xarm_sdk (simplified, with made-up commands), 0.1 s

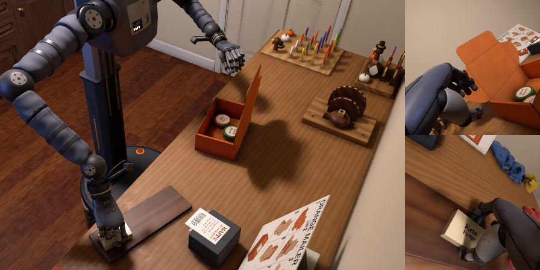R 462 -609 35, -4 -8 -100, 90 -43 0, 55, tips 15 12 125, 24 82 126, 6 81 125, -10 40 67, -22 39 60. L 434 178 172, 59 -39 -71, -59 39 -71, 30, tips 15 -24 124, 21 -69 125, 4 -69 125, -12 -70 122, -27 -72 109. Base. Camera 999 -1115 1118, -34 65 -68, 86 51 6
right.set_servo_cartesian([462.0, -609.3, 34.8, 179.8, 5.2, 64.2])
right.set_gripper_position(484)
right.move_thumb(15.1, 11.8, 124.7)
right.move_index(23.5, 82.1, 125.6)
right.move_middle(6.3, 80.7, 125.4)
right.move_ring(-10.0, 40.3, 66.6)
right.move_little(-21.5, 39.3, 60.0)
left.set_servo_cartesian([433.7, 178.4, 172.3, -135.0, 0.2, -123.4])
left.set_gripper_position(268)
left.move_thumb(15.0, -23.6, 124.0)
left.move_index(21.4, -69.1, 125.4)
left.move_middle(3.9, -68.8, 124.9)
left.move_ring(-12.2, -69.8, 121.6)
left.move_little(-27.2, -72.1, 109.5)
base.move(0.0, 0.0, 0.0)

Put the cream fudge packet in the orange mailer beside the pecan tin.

right.set_servo_cartesian([462.0, -609.4, 35.0, 179.8, 5.2, 64.2])
right.set_gripper_position(429)
right.move_thumb(15.1, 13.3, 124.7)
right.move_index(23.6, 76.7, 125.6)
right.move_middle(6.3, 79.8, 125.5)
right.move_ring(-10.8, 40.3, 66.2)
right.move_little(-21.3, 39.4, 60.1)
left.set_servo_cartesian([433.7, 178.5, 172.3, -135.0, 0.2, -123.4])
left.set_gripper_position(266)
left.move_thumb(15.0, -23.9, 123.9)
left.move_middle(3.9, -68.8, 124.8)
left.move_little(-27.2, -71.6, 109.5)
